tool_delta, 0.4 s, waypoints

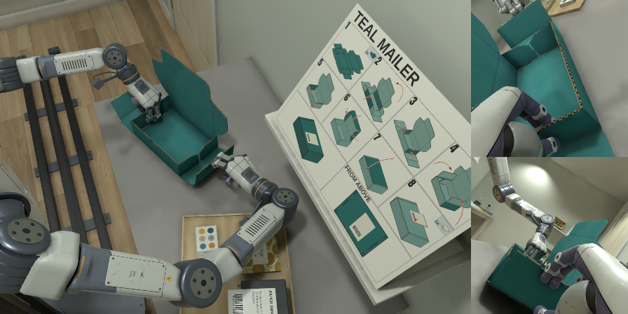R -38 1014 627, -51 69 52, -49 -72 49, 30, tips 15 25 124, 24 70 125, 6 70 125, -10 40 66, -21 39 59. L -285 1068 864, -2 100 -6, -82 2 57, 0, tips 13 -41 123, 22 -51 125, 5 -54 125, -10 -43 55, -22 -42 51. Base. Camera 1096, 0 83 55, 100 0 0

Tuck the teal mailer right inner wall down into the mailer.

R499482512503500500502t500499500i500501500m500501500r500500500l500500500 L501503511499503499500t507466481i497517492m500517490r500500500l500500500 B500500500
